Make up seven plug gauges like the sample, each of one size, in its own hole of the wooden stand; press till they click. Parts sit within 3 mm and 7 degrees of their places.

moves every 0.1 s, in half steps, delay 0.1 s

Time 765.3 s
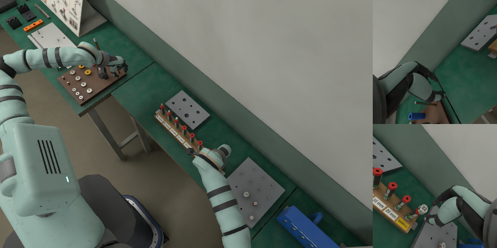C563 R531726326500600501573499569016t513520605i513559605m506537562e530686235 L427722424500600500427500432017t513481604i513440606m505463562e338674390

R572534423
R569536424
R569534424
R568534426
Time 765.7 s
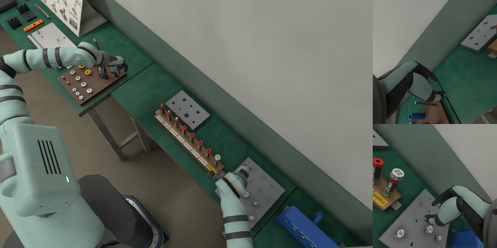C563 R547733309500600501573499569016t513520605i513559605m506537562e527685217 L427722424500600500427500432017t513481604i513440606m505463562e338674390

R564532430
R556532440
R536532460
R515532481
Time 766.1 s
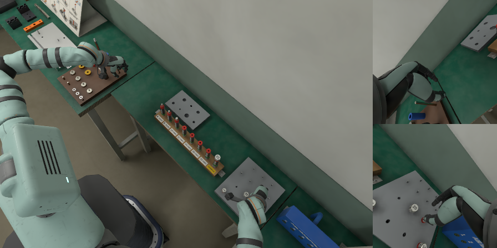C563 R561741294500600501573500569016t513520605i513559605m506537562e523684207 L427722424500600500427500432017t513481604i513440606m505463562e338674390

R504520493
R498508499
hold
hold
